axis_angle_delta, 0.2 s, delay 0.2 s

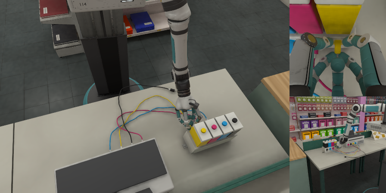R 615 359 66, 74 10 -67, -45 -66 -60, 25, tips 0 -28 146, 27 -9 146, 2 12 145, 12 -17 93, -13 1 146. Camera 921 44 897, -51 13 -85, 19 98 4

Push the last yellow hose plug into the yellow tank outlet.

position: 1.6 0.3 0.6; rotation: 0.40 -0.88 -0.27 1.1; gripper: 1.0; thumb: 0.0 -0.1 0.0; index: 0.1 -0.2 0.1; middle: -0.2 -1.1 -0.5; ring: 0.0 0.0 0.0; little: 1.1 -0.2 -0.5
